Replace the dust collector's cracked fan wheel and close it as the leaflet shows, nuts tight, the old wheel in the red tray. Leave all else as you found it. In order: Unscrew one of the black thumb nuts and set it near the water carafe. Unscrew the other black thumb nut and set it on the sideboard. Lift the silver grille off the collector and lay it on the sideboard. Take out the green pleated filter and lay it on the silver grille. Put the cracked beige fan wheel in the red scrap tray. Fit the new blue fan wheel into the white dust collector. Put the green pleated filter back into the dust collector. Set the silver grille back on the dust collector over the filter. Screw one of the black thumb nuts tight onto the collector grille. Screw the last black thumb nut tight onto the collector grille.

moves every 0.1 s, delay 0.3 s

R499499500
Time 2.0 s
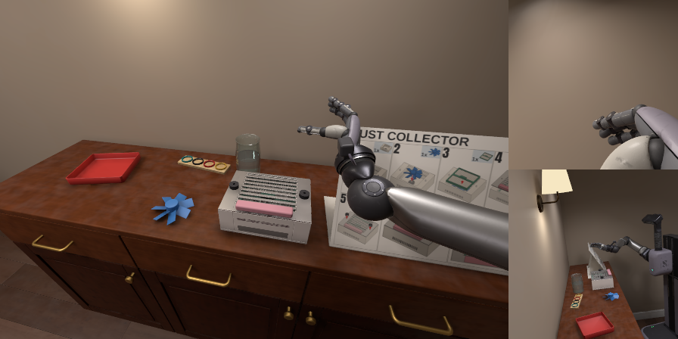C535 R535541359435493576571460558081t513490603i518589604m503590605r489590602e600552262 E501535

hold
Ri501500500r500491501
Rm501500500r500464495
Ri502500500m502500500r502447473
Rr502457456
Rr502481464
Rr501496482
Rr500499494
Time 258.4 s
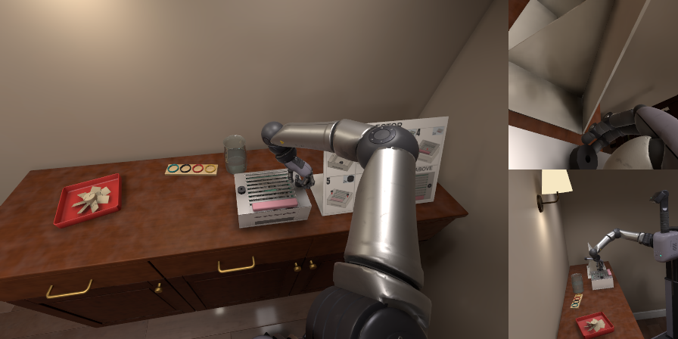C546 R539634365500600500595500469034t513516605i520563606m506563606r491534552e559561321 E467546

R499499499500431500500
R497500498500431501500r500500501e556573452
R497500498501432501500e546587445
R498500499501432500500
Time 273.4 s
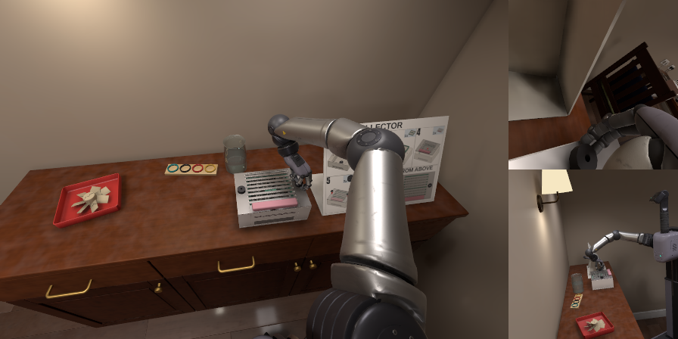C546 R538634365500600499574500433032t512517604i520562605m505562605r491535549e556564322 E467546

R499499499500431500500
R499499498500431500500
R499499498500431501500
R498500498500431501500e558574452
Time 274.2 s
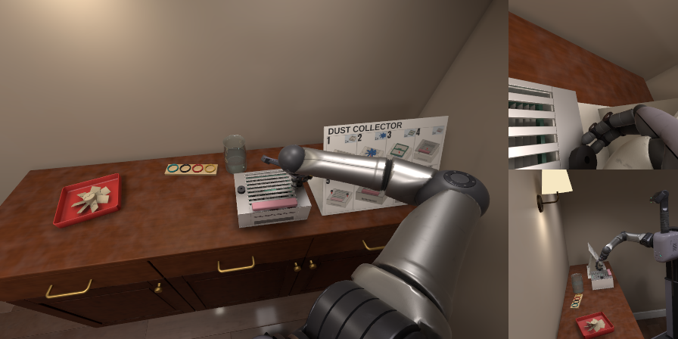C546 R537634365499600498549502587034t512516604i520563605m505563605r491534555e587582301 E467546

hold
R501499500501492500500
hold
hold
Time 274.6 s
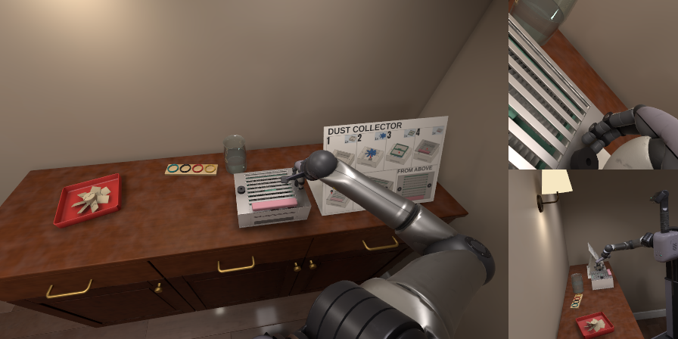C546 R538634366500600500490500599034t512516604i520563605m505563605r491534555e592597288 E467546

Rt500502500i500497500m500496500
Rt500504500i500495500m500494500
R499500500500501500500i500495500
Rt500504500i500495500m500494500
Rt500503500i500495500m500494500
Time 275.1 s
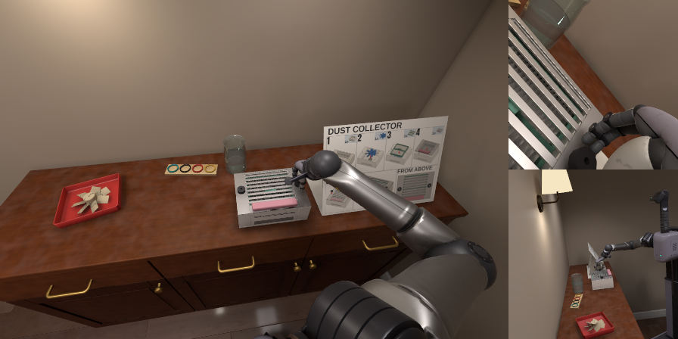C546 R538634366500600500488500599031t512517604i520561605m505561606r491534555e592598287 E467546

R499499500500501500500t500499500i500495500m500494500
Ri500495500m500500499
R499500499500505499500t500504499i500499499m500497498
R499500499499525499500t501512498i499497499m500494498r500500499
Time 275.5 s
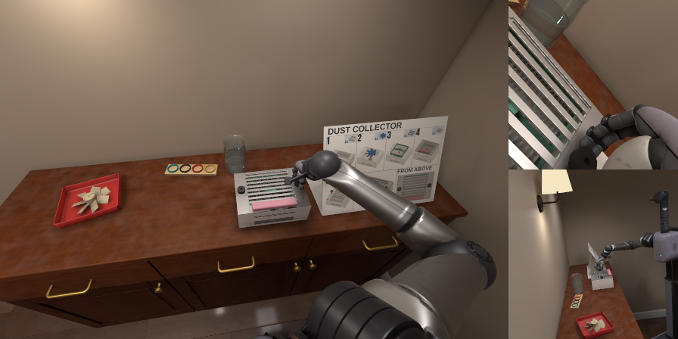C546 R538634366500600500489500599022t512520604i520555605m505555606r491534555e592597287 E467546

R498500499499547500500t501514497i499496498m500493498r500500497
R498499499500562500500
R500499500501566499500t503512497i499494498m499491496
R501499499501568498500t504513497i499493499m499489496r500500498
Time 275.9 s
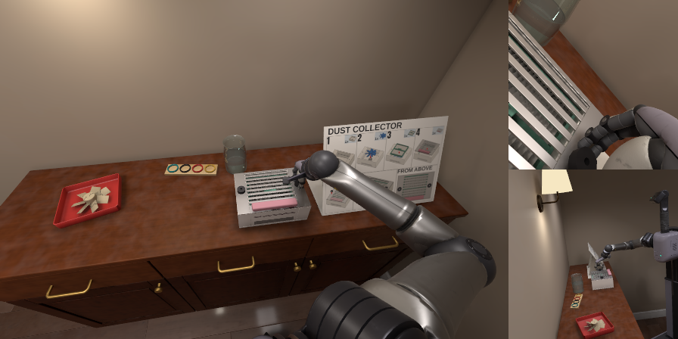C546 R538634366500600499498501600021t512521604i520554605m506555605r491534555e592596289 E467546

R501499499500570498500t504515496i499493498m499488496r500500498
R500499499500572499500t502516496m499490496r500500498
R499499499501572500500t500516495r500501498e447481532
R498499499501572500500r500501498
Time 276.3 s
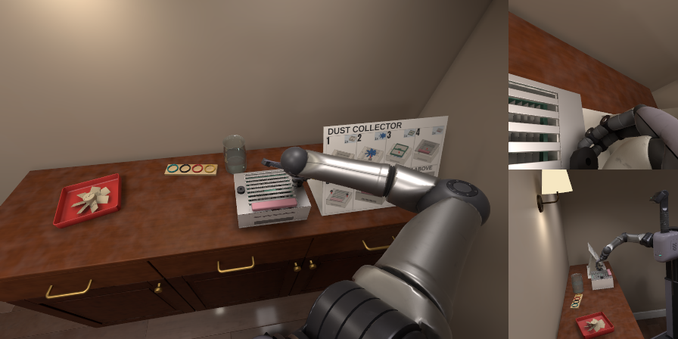C546 R538634366500600499567501574019t513522604i520553605m505554605r491534552e583572306 E467546

R498499498500571500500
R498499498500571500500r500501498
R498499498500571500500
R498499499500571499500
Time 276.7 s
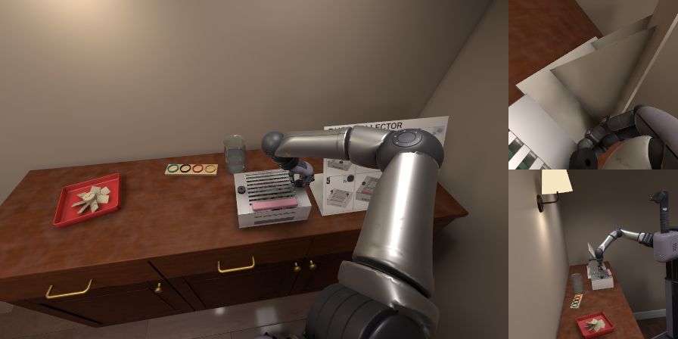C546 R539634366500600500600500496018t513522604i520552605m505554605r491535549e564560318 E467546

R498499499500570500500
R497499499500552500500
hold
R498499500500509500500
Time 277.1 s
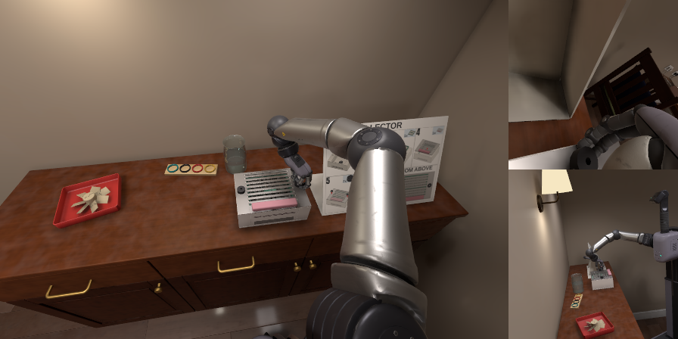C546 R539634366500600499553499415018t513523604i520553605m505555606r491536547e554566323 E467546

hold
hold
R498499499501498500500t500512497m500491497
R497499499501497500500t500505499i499497499m500496499
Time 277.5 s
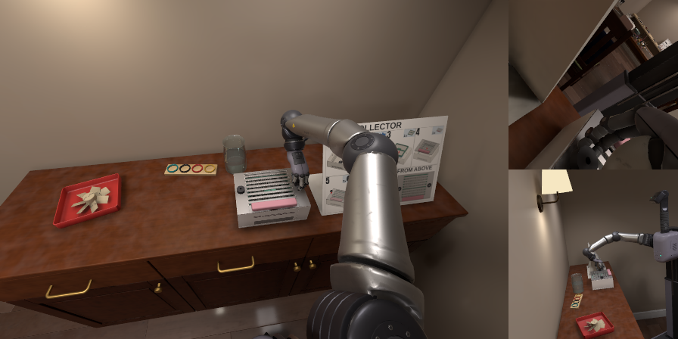C546 R538634366500600499520499402019t513523604i520553605m505555606r491536547e554567323 E467546

R497498500501494500500t500499500i500501500m500501500
R498499500500487501500t500499500i500502500m500502500
R498499500500468501500t499497500i500503500m500503500
R499499499500449501500t499496500i500503500m500503500
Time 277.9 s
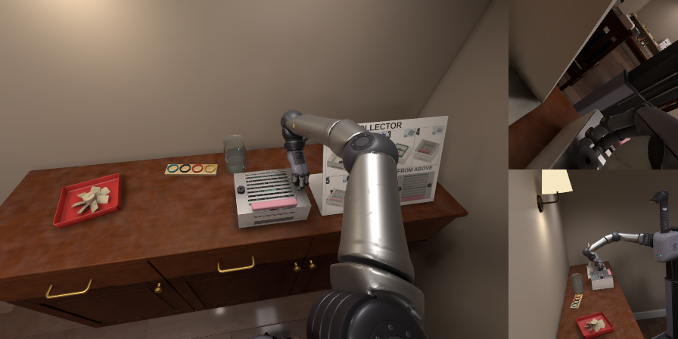C546 R538634365501600499521499402020t513522604i520554605m505555606r491536547e554567323 E467546

R499499499501436500500t499495500i500506500m500506499r500499503
R500499499501431500500i499505499r500498505
R500499499500430500500i499504500r500498505
R500499499500430500500i499501500r500499505
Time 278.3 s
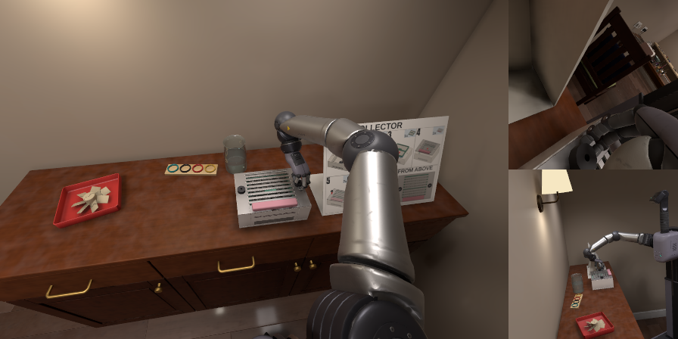C546 R538634365500600499550499413026t513520604i521558605m505558606r491536547e554565323 E467546

R500499499500430500500
R500499499500430500500i500499500e546508475
R499499499500430500500
R499499498500431500500
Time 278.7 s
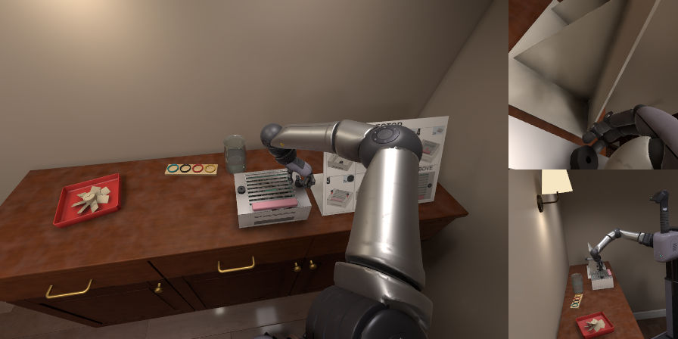C546 R539634366500600500599500490035t512516604i520563605m505563605r491533554e564560318 E467546

R497499498500431501500e557574453
R496500498500432501500e547589445
R499499500501432500500e532583444
R502499500502435499500
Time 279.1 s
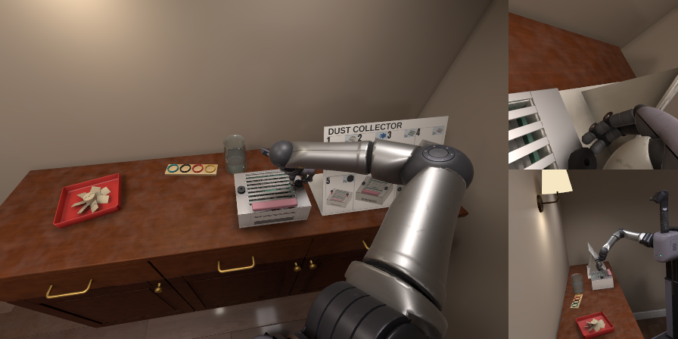C546 R539634366500600499574501568034t512516604i520563605m505563605r491533555e584573305 E467546

R503499500502453499500
R502499500502475499500
R501499500501491500500
R500500500500498500500
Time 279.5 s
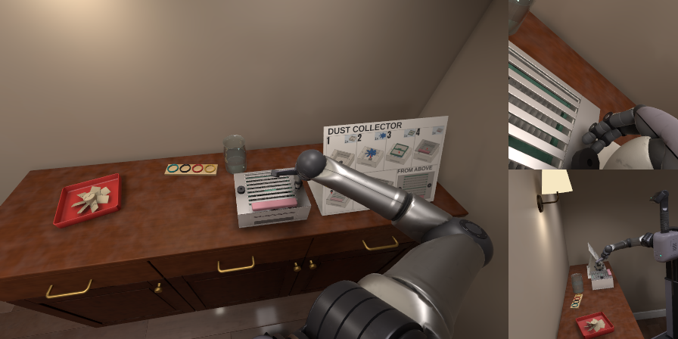C546 R537634365499600498511502599034t512516604i520563605m505563605r491533555e591593292 E467546

R499500500
hold
hold
Rt500502500i500497500m500497500
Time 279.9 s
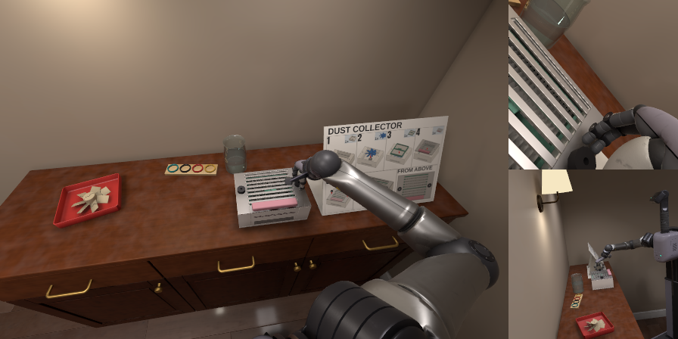C546 R538634366500600500488500599034t512516604i520563605m505563605r491533555e593597287 E467546

R499499500500501500500t500504500i500496500m500495500
Ri500496500
Rt500503500i500496500m500495500
R499500499500501500500t500503500i500496500m500495500
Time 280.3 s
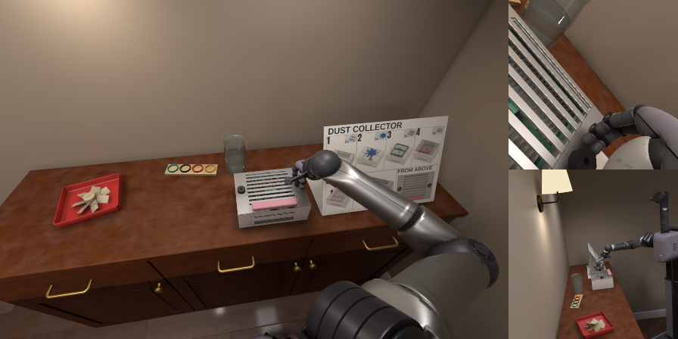C546 R538634366500600500488500599030t513518604i520560605m505561605r491533555e593596288 E467546

Ri500496500m500495500
R499500499500501500500t500498500i500496500m500495500
R499500500500505500500i500495500m501500500
R499500499499525500500i500495500
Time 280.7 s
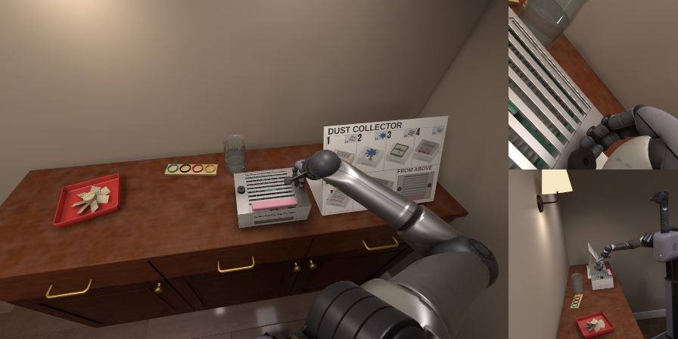C546 R538634366500600500490500599023t513520604i520555605m505555605r491533555e593596288 E467546

R499500499499547500500t500505500i500499500m500497499
R498500499500563499500t501512498i499496498m499494498r500501499
R500499499500568498500t501517496i498493497m499490496r500500497
R502499499501570498500t502515496m499489496
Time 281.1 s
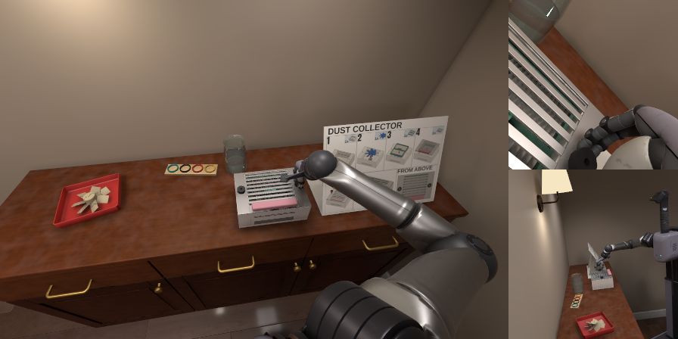C546 R538634366499600499514502599023t513519604i520553606m506556606r491533555e591592292 E467546

R502499498501571498500i499493498m500488496r500500498
R500499498501572499500t500515496r500500498
R499498498500572499500m500490497r500500498
R499499498500572500500t498515496r500500498
